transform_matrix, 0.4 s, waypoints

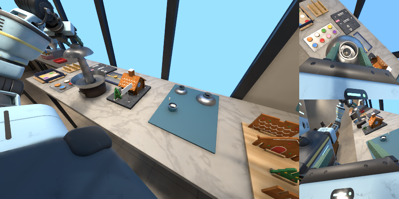R 465 -107 312, -27 94 -18, 93 22 -28, 110. L 409 771 321, 49 53 -69, 74 -67 0, 56. Base. Camera 204 56 437, 58 50 -64, 65 -76 0
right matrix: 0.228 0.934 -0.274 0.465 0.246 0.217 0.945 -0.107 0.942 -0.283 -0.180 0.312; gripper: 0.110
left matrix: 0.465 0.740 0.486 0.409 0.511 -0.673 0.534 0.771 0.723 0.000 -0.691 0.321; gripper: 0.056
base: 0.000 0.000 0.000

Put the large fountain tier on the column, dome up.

right matrix: 0.228 0.934 -0.274 0.465 0.245 0.217 0.945 -0.108 0.942 -0.283 -0.180 0.312
left matrix: 0.461 0.740 0.490 0.407 0.515 -0.672 0.531 0.773 0.723 0.007 -0.691 0.231; gripper: 0.046
